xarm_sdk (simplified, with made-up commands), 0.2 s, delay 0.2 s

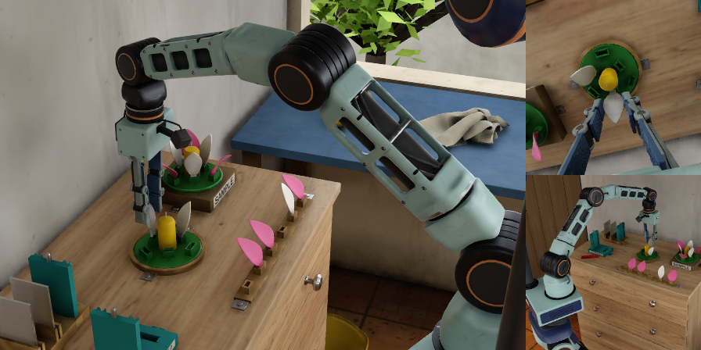R 641 145 92, 4 2 -100, -44 90 0, 34. Base. Camera -387 826 853, 63 -59 -50, -68 -73 0
arm.set_servo_cartesian([641.0, 144.7, 92.4, -179.8, 2.3, -153.9])
arm.set_gripper_position(208)
base.move(0.0, 0.0, 0.0)

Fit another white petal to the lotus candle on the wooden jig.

arm.set_servo_cartesian([641.4, 145.9, 83.1, -179.3, 2.2, -153.4])
arm.set_gripper_position(206)
base.move(-0.1, 0.0, 0.0)
